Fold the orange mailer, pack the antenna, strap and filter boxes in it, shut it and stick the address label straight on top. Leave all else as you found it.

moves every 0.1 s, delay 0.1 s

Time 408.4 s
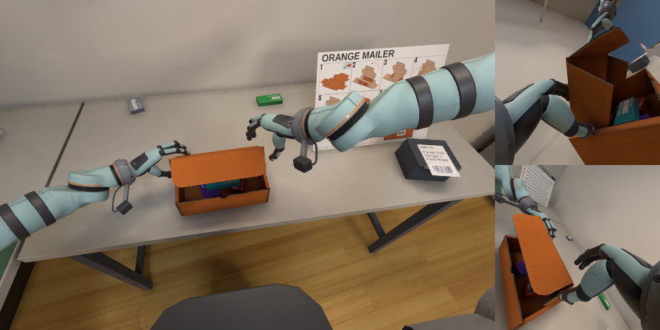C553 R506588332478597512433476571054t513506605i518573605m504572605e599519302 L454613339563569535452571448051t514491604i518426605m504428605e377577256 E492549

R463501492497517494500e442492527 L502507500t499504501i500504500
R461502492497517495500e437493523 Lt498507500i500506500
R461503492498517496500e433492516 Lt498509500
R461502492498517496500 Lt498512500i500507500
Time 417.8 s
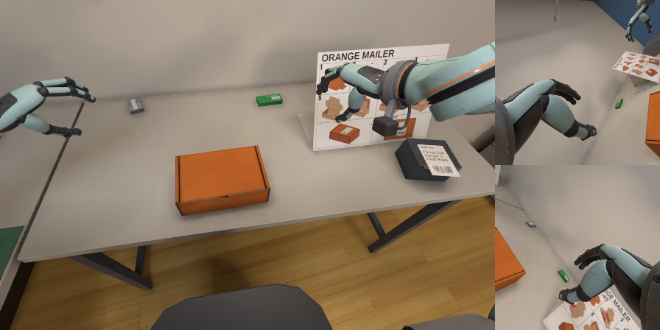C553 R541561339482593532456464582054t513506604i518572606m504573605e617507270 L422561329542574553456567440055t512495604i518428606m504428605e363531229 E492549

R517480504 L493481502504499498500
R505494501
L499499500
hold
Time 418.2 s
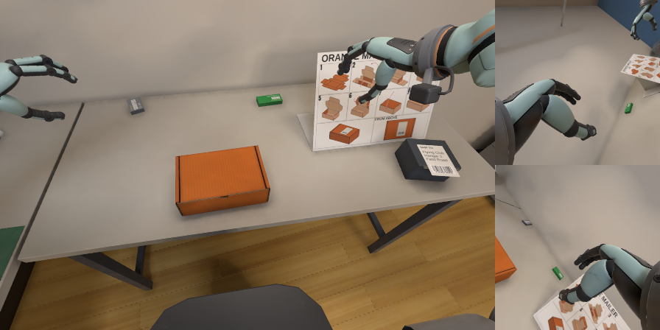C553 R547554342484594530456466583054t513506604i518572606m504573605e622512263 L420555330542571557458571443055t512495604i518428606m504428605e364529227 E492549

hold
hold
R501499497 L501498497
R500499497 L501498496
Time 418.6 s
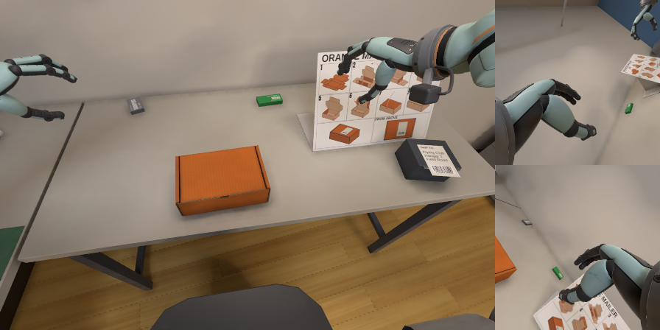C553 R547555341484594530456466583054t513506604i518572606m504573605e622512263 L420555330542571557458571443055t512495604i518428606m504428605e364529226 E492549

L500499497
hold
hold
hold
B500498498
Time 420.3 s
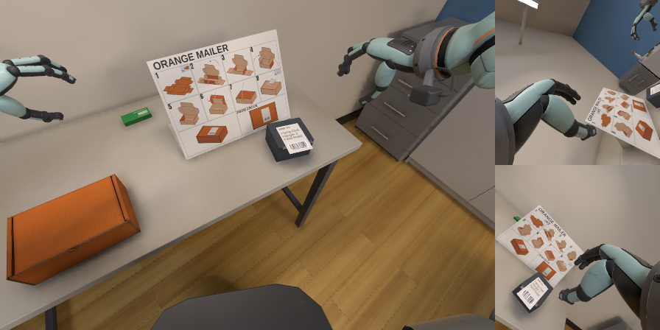C553 R547555341484594530456466583054t513506604i518572606m504573605e622513262 L419554329542571557458571443055t512495604i518428606m504428605e363528225 E492549

B501468467
B501480479
B501492491
hold
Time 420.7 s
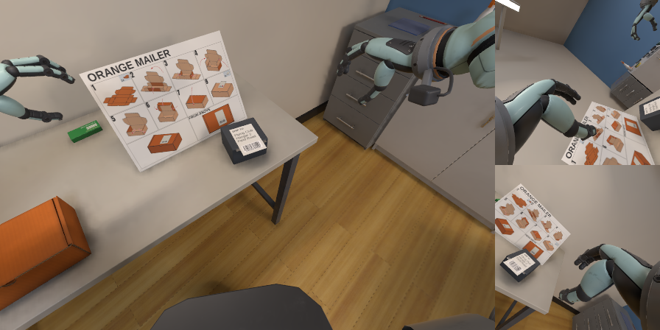C553 R546555341483594530456465583054t513506604i518572606m504573605e620512262 L419554330542571557458570443055t512495604i518428606m504428605e362528225 E491549

hold
hold
hold
hold
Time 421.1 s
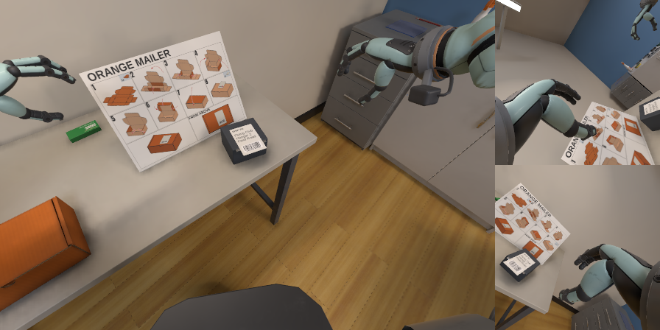C553 R548554341484594530455466583054t513506604i518572606m504573605e624513263 L420555330543571557458571443055t512495604i518428606m504428605e365528226 E492549

hold
hold
hold
R489517501505501502500t500503500i500498500m500497500
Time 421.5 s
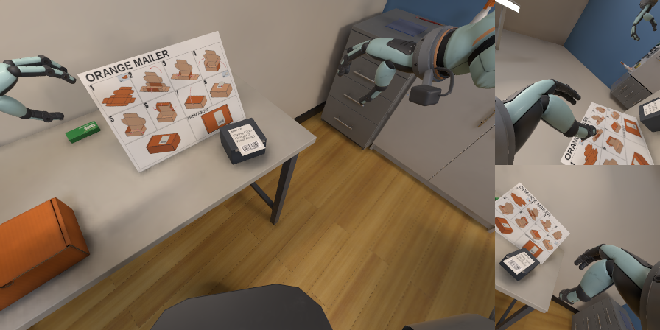C553 R547555341484594530456466583054t513506604i518572606m504573605e622513263 L419554330542571557458571443055t512495604i518428606m504428605e364528226 E492549

R480536502510502504500t500509500i500492500m500492500e492500525
R476544501512501506500t500512500i500489500m500488500
R476544501513500507500t500512500i500489500m500488500
R475543501513500507500t500503500i500498500m500499500
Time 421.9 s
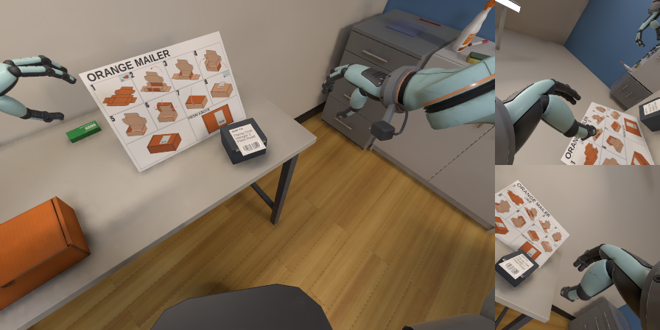C553 R541567343481589542459454579040t513513604i518566606m504566605e620513272 L420555330542571557458571443055t512495604i518428606m504428605e364528226 E492549

R474542501513500507500t501513497i500492498m500496499
R474542501513501507500t500502500i500497500m500497500e475540550
R475542501513501507500t500506499i500494499m500496499e471547545
R476542501513501507500t501514496i500488497m500493498
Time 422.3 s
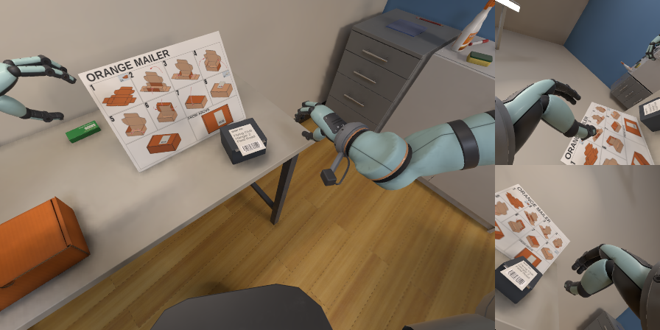C553 R529586344473577558465436569022t513524603i518557605m504559605e610526293 L420555330542571557458571443055t512495604i518428606m504428605e364528226 E492549

R476543501512501506500t500500501i500499500m500499500
R476543502512501506500t500494501i500504501m500501501
R476542502513501506500
R476543502513501506500e474568497
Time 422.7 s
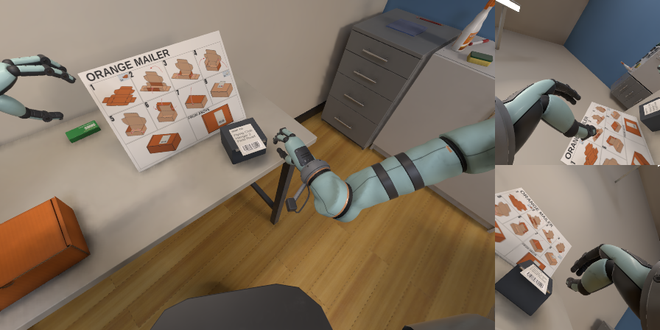C553 R516607346466560573474420554019t513524604i518555605m504557605e595559306 L420554330542571557458571443055t512495604i518428606m504428605e364528225 E492549

R478540502511501506500e476562490
R488524501507501503500
R497507500
hold
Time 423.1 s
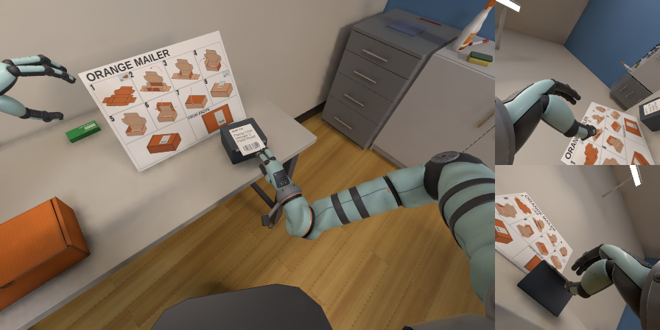C553 R509620347464547580481412543023t513521604i518557605m504557605e589576303 L420555330542571557458571443055t512495604i518428606m504428605e364528225 E492549

hold
hold
hold
R502499501
hold
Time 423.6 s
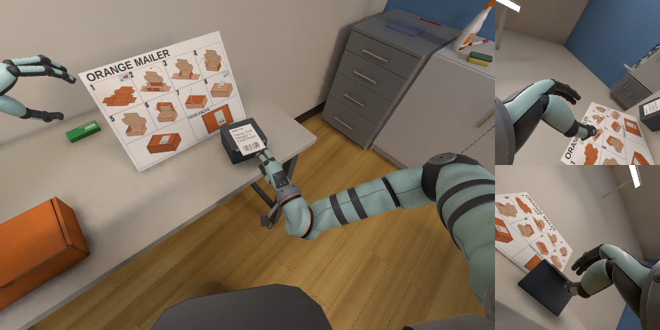C553 R509621347464547581480412543023t513521604i518557605m504557605e589576303 L420555330542571557458571443055t512495604i518428606m504428605e364528226 E492549

R501498500
hold
hold
R497499509e497503500
R493499519e493505501
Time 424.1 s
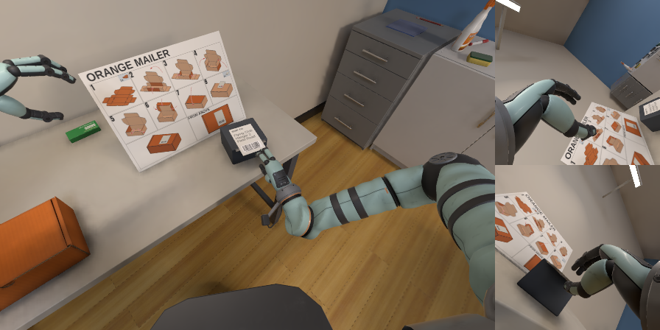C553 R509621348464547581480412543023t513521604i518557605m504557605e589576303 L420555330542571557458571443055t512495604i518428606m504428605e364528226 E492549

R492500521
R493500518
R493499515
R495499513
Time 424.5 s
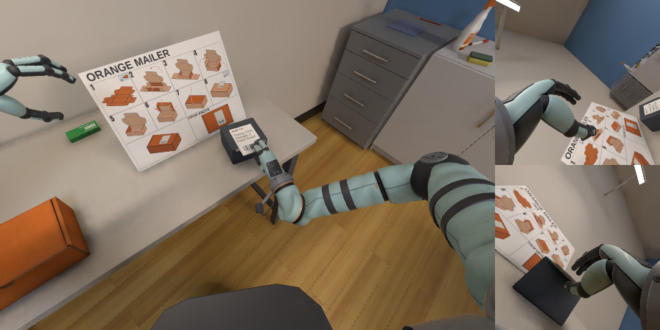C553 R505621357464547581480412542023t513521604i518557605m504557605e585577304 L420555330542571557458571443055t512495604i518428606m504428605e364528226 E492549

R497499507
hold
hold
hold
hold
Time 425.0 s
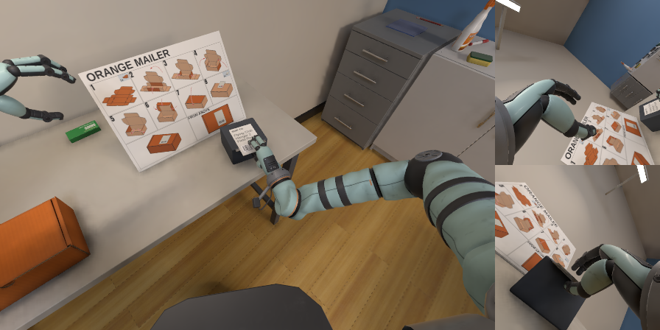C553 R504621360464547581480412543023t513521604i518557605m504557605e583577305 L420555330542571557458571443055t512495604i518428606m504428605e364528226 E492549

hold
R501499498
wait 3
Rt500504500i500496500m500495500
hold
Ri500496500m500495500
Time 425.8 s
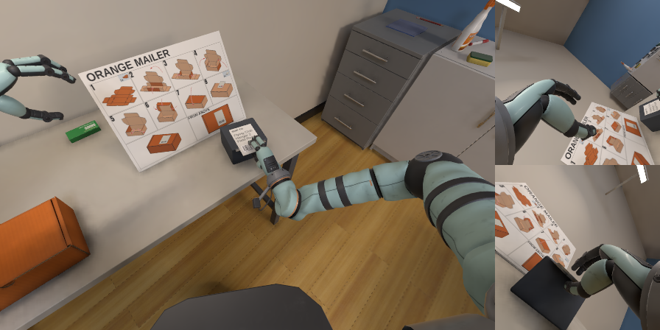C553 R504621359464547581480412543022t513522604i518556605m504556605e583577305 L420555330542571557458571443055t512495604i518428606m504428605e364528226 E492549

Rt500503501i500496500m500495500
Ri500496500m500495500
Rt500503500i500495500m500495500
Rt499505500i500495500m500495500
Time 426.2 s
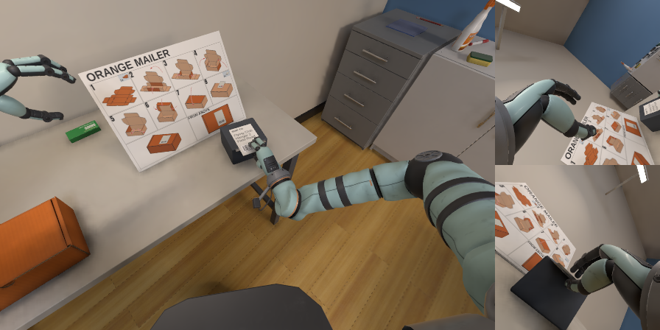C553 R504621359464547581480412543012t513526605i518551605m504550605e583577305 L420555330542571557458571443055t512495604i518428606m504428605e364528226 E492549

Rt499505500i500495500m500495500
Rt500505500i500495500m500495500
Rt500505500i500495500m500499500
Rt500506500
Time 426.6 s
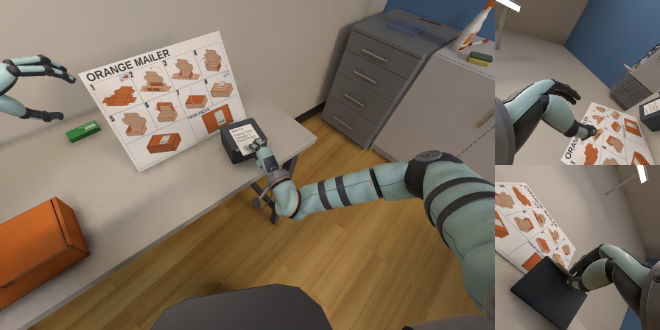C553 R504621359464547581480412543002t512530605i518546606m504545606e583577305 L420555330542571557458571443055t512495604i518428606m504428605e364528226 E492549

Rt501504499i500497499m500497499
Rt501510496i499493496m500494497
Rt502515493i499489494m500492496
Rt502516493i499488494
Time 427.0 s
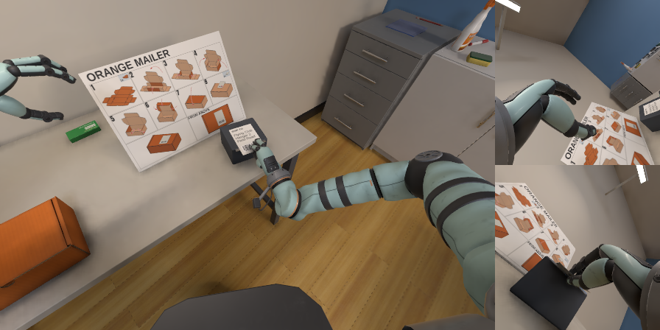C553 R504621359464547581480412542000t513532605i518545606m503545606e583577305 L420555330542571557458571443055t512495604i518428606m504428605e364528226 E492549

Rt502514494i499489495m501492496
hold
hold
R502495498
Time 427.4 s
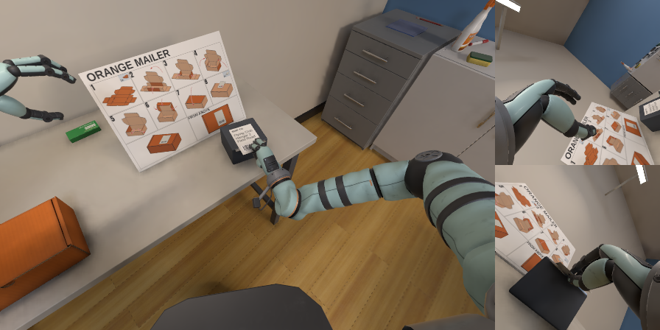C553 R504621359464546581480411542000t513534604i517544605m503544605e583577305 L420555330542571557458571443055t512495604i518428606m504428605e364528226 E492549

R503486495
R504473493e510483504
R504458492e514474505
R503450493e515471504
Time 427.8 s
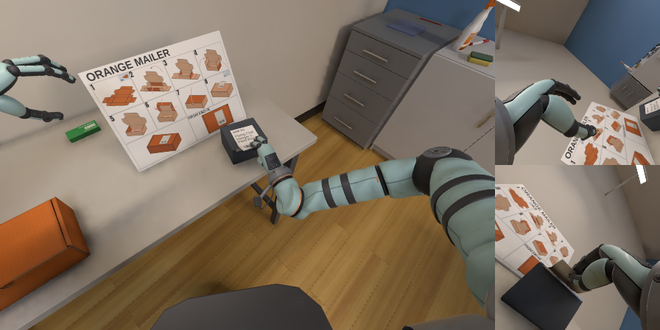C553 R505615358464547581480412543000t513535603i517543605m504543605e586573305 L420555329542571557458571443055t512495604i518428606m504428605e365528225 E492549

R503449494e514471503
R502461496e510478502
R501482498
hold
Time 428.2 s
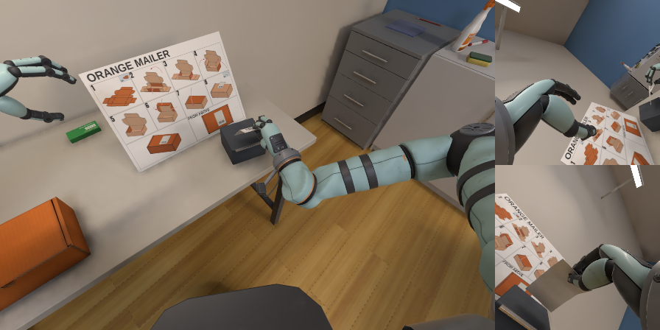C553 R505595356464547580480412543000t513535603i517543605m504543605e592561307 L420555330542571557458571443055t512495604i518428606m504428605e364529226 E492549

R501498500
hold
B500502503
B498509514
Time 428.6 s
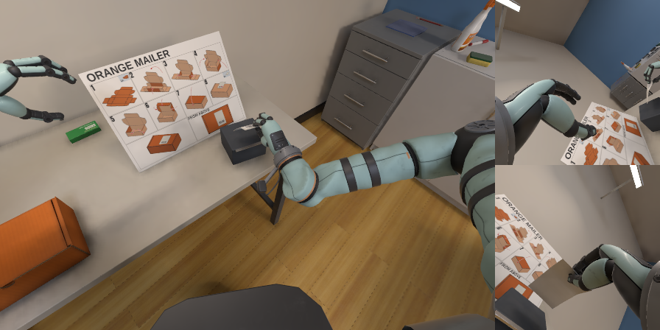C553 R505595356464547581480412543000t513535603i517543605m504543605e592561307 L420555330542571557458571443055t512495604i518428606m504428605e364528225 E492549

Rt500512495 B496518528
B493527542
B491534554
B489540564
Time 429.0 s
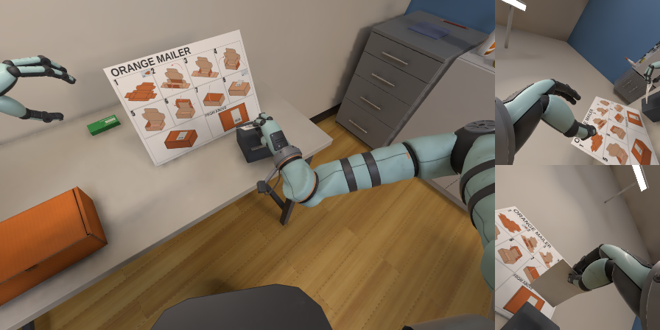C553 R504595356463547580481412543000t513535603i517543605m504542605e590561306 L419554329542571557458570443055t512495604i518428606m504428605e362528224 E491549

R498498497 B488543569
B488545572
B488544571
B489541567
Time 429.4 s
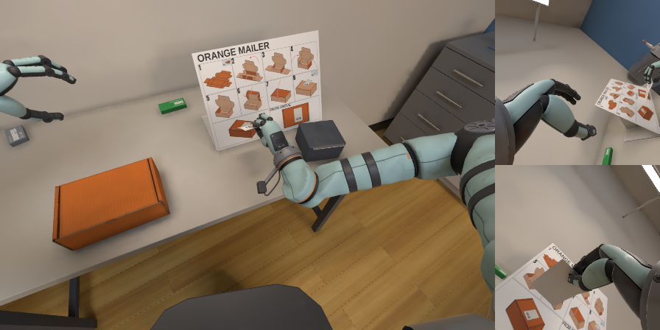C553 R505595355464547581480412543000t513534603i517543605m504542605e593561306 L420555329542571557458571443055t512495604i518428606m504428605e365528225 E492549

B490537559
B492531549
B494523536
B497513522
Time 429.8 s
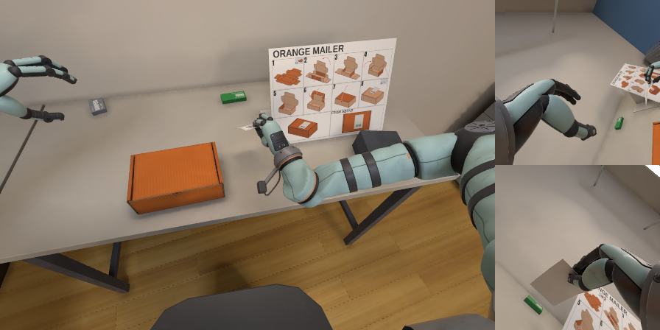C553 R506595356464547581480412542000t513534603i517543605m504542605e594561307 L420555330543570557458571443055t512495604i518428606m504428605e366528226 E492549

hold
hold
hold
hold
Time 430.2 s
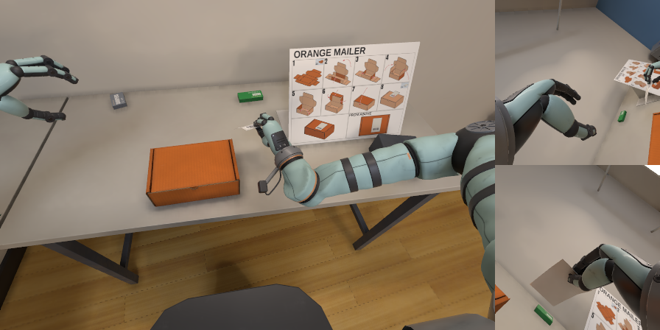C553 R506595356464547581480412543000t513534603i517543605m504542605e593561307 L420555330542571557458571443055t512495604i518428606m504428605e365529226 E492549

hold
hold
hold
hold
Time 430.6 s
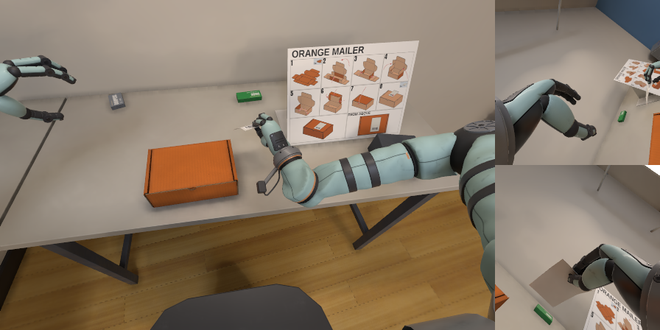C553 R505595356464547581480412543000t513534603i517543605m504542605e593562307 L420555330542571557458571443055t512495604i518428606m504428605e365528226 E492549

hold
R484501492501503501500 L502515507495502505500t500495500i500503500m500504500
R466502485502506501500e467530506 L501531514490504509500t500494500i500504500m500505500
R457504482502508500500e457535505 L500538518487504511500t500494500i500504500m500505500
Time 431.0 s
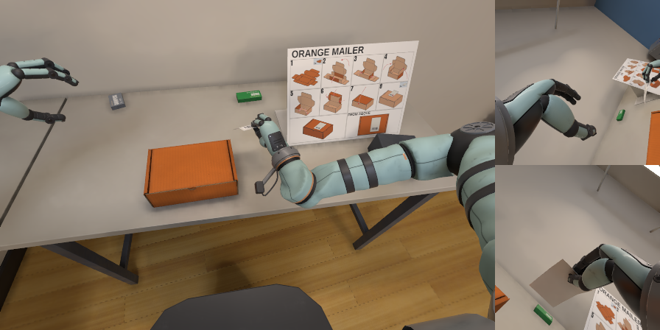C553 R502595355465546581482411542000t513534603i517543605m504542605e589564308 L419558331541573554455568442053t513494604i518428606m504428605e364529228 E492549

R455504481502508500500e453536501 L500541519486504512500t500495500i500504500m500505500
R456503480502508501500e450536495 L501541519487504513500t500496500i500505500m500505500
R457502480502508502500e448533491 L502541518487504513500t500496500i500505500m500505500
R457502480503508501500e446528488 L503541518486504513500t500496500i500505500m500505500
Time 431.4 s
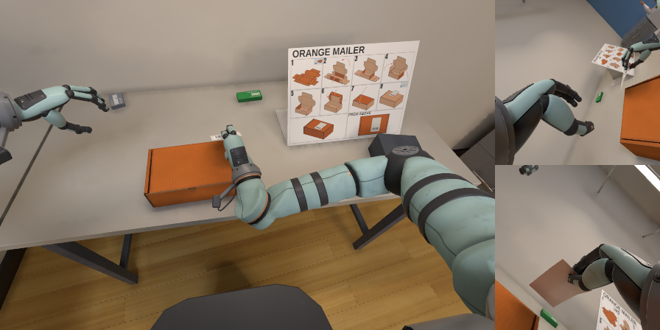C553 R484598347475544586487410542000t513534603i517543605m504542605e570580307 L420576339531588536441547434040t513487604i518434606m504435605e367528244 E492549

R458503480503507501500e447524484 L503540518487504512500t500496500i500506500m500505500
R471502486501504501500e464514488 L501526513491503508500t500496500i500506500m500505500e512506529
L501509504497501504500t500496500i500506500m500505500
R500498498500500500500 Lt500496500i500506500m500505500
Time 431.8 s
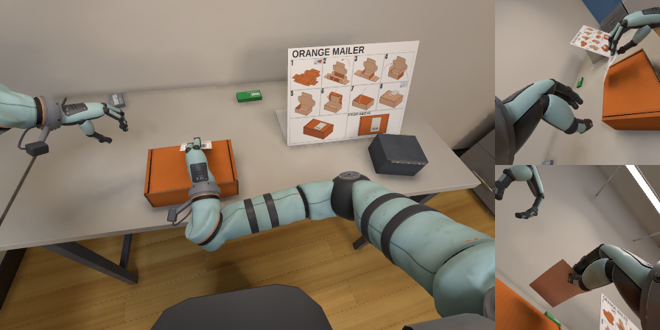C553 R466599340484541590493409540000t513535603i517543605m504542605e549590301 L420593346518597517431524431028t513482604i518441606m504442605e373529260 E492549

Rt499512495 Lt500496500i500506500m500505500
Lt500496500i500506500m500505500
Lt500496500i500506500m500505500
L501499500t500496500i500507500m500505500
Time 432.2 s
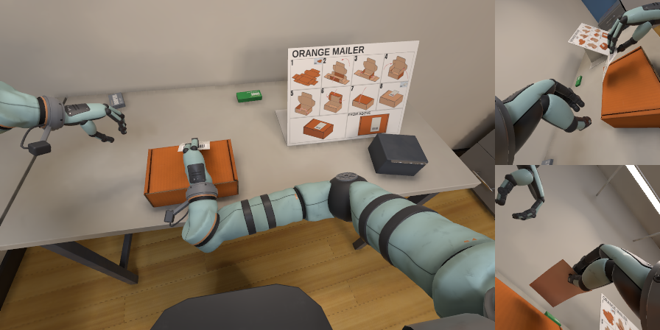C553 R466599340484541590493409540000t512534603i517543605m504542605e548590302 L420593346517597517431524431019t513478604i518448606m504447605e373528261 E492549

R500499500 L501499501t500496500i500507500m500505500
R501499500 Lt500496500i500507499m500505500
Lt500496500i500505499m500506500
L501498499500500500500t500496500
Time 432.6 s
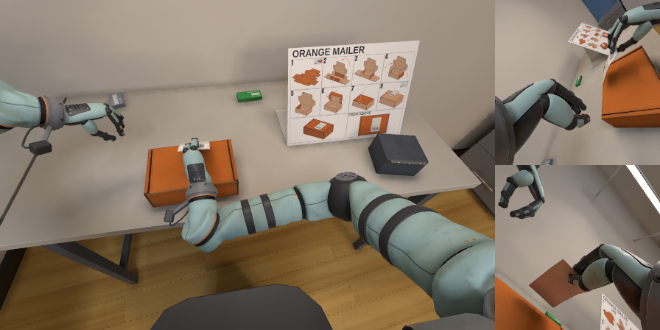C553 R466599340484541590493409540000t512534603i517543605m504542605e549590302 L420593346517597517431524431007t513474604i518455606m504453606e373528261 E492549

L501498499t500495500m500504500
R500502500501500499500 L504500500500501500500t500495500
R499510502501500497500 L512505502500504500500t500495500
R499517502501500496500 L519510504500507500500t500495500
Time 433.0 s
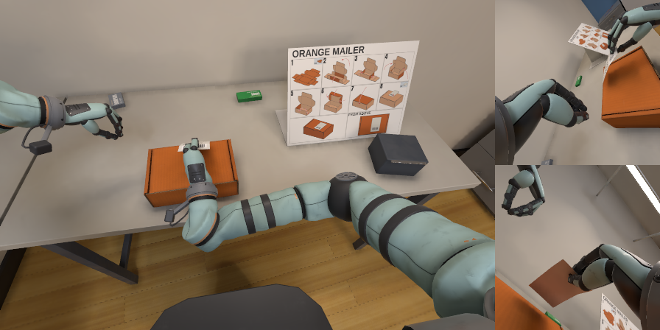C553 R466600340484540590492409540000t512534603i517543605m504542605e548590302 L420594347517597517431524432000t513469604i518458605m504458606e373529261 E492549

R500517499500500497500 L522513505500508500500t500498500
R502515495 L522512505500508500500t500495498i500504499m500501499
R502514492e498504495 L521511504500507500500t500495498
R502514492 L521511504500507500500
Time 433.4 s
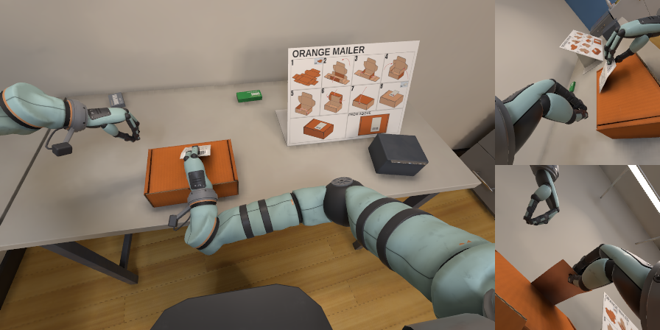C553 R466607340486541590488409539000t512534603i517543605m504542605e547593299 L429599349519597515424524440000t513466605i518457606m504459606e376534268 E492549

R502514492 L521512505500508500500t500497499
R502515492 L521512505500508500500
R503515493 L521511505500507500500
R502511494 L518510504501506500500
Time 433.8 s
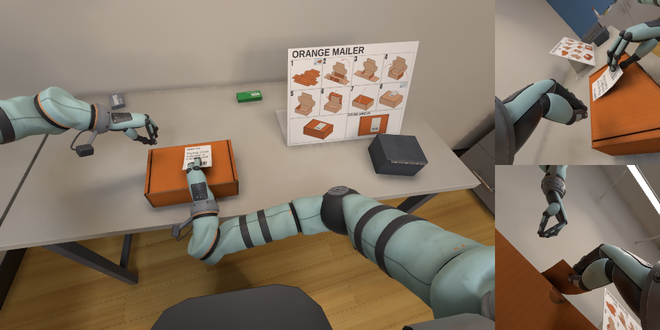C553 R466615337486541590488409539000t512534603i517543605m504542605e546596297 L437605352521597512417524449000t513466604i518458605m504459605e381540275 E492549

L510504501
R501500498 L504499499500501500500
hold
hold
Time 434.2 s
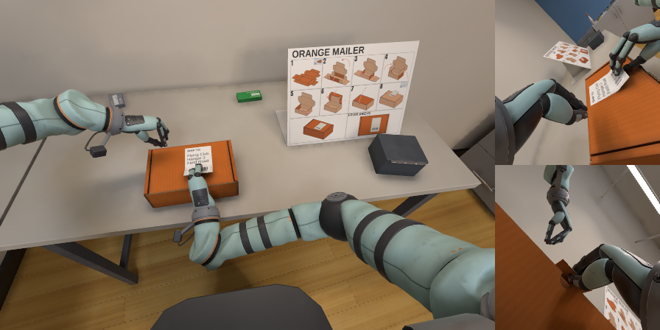C553 R466618336486541590488409539000t512534603i517543605m504542605e546597294 L442608353522597511415524454000t513466604i518459605m504459605e384543278 E492549

hold
hold
R502498499
hold
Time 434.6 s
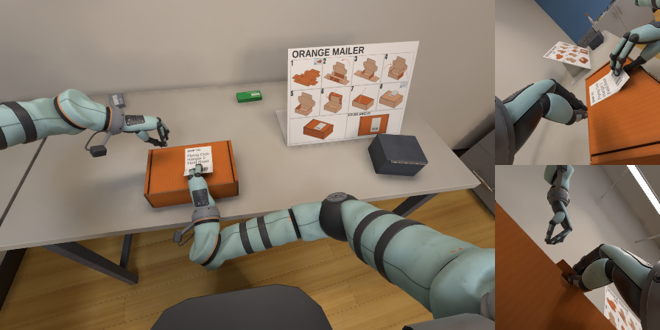C553 R466618336486541590488409539000t512534603i517543605m504542605e546597295 L442608353522597511415524454000t513466604i518459605m504459605e384543278 E492549

hold
R501498499 L522503503
L541508508
L542512509
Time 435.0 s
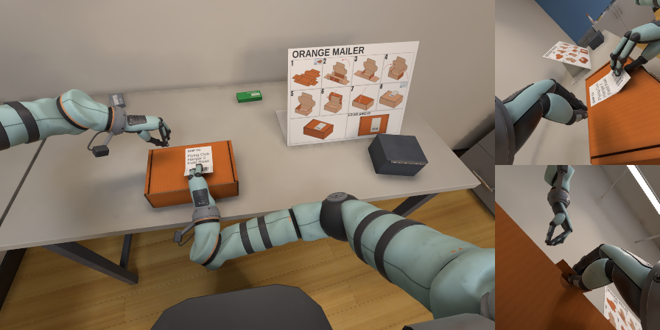C553 R467618336486541590488409539000t512534603i517543605m504542605e546597295 L446609353522597511415524454000t513466604i518459605m504459605e386544280 E492549

L533515506
L519517502
L508517499
L503514499
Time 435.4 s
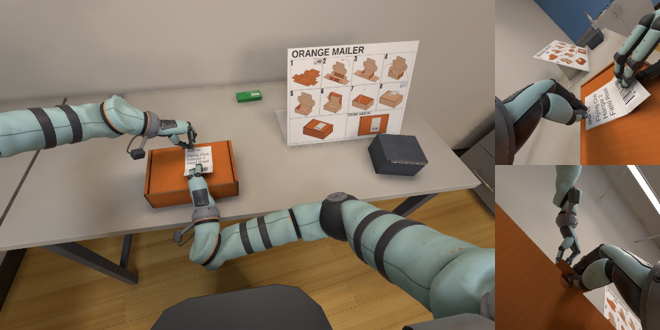C553 R466618335486541590488409540000t512534603i517543605m504542605e546597294 L459616356521597511415524454000t513466604i518459605m504459605e394548287 E492549

L501511499
R501499499 L501511499t501494498i499505498m500502499
Lm500502499
hold
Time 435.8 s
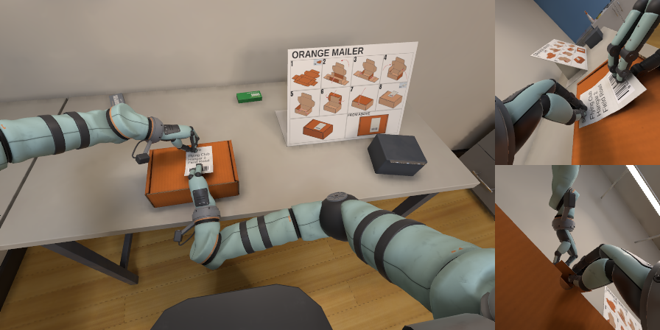C553 R467618336486541590488409539000t512534604i517543605m504543605e546598296 L459619357522597511415525454000t512463603i518457606m504458605e395551289 E492549

hold
R501497501499500499500t500506498i500495498m500497498
R501495501497500499500t500499500i500499500m500499500
R501495502496500500500i500501500m500501500
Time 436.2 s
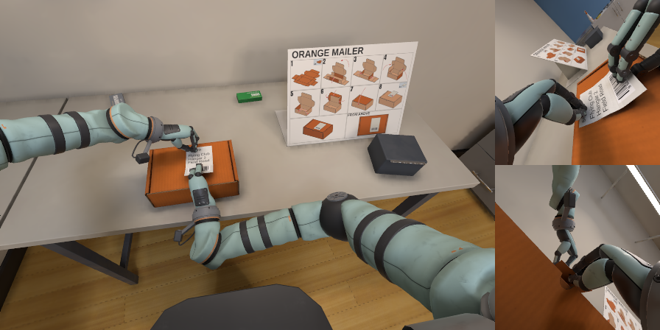C553 R467618337486541590488409540000t512534604i517543605m504543605e546597296 L459619358522597511415524454000t513463603i518457606m504459605e396551289 E492549

R500495503494500500500t500499500i500502500m500502500
R500495504491500499500t500498500i500503500m500503500
R500495504489501499500t500497500i500503500m500503500e502494507
R500495505486501499500t500490500i500510500m500511500
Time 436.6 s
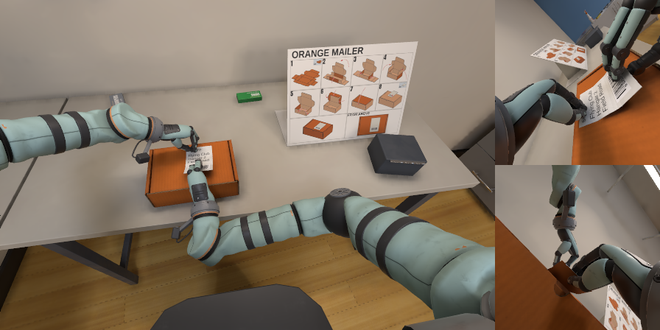C553 R466616337486550586487413548000t512532604i517545605m504544605e547596298 L459619358522597511415524454000t513463603i518457606m504459605e396551289 E492549

R501496506483501498500t501482500i500515501m500512500
R501496506485500498500t501476499i500518500m500514500
R501497505488500499500t501478498i500512500m500513500
R501498504489501499500t500488499
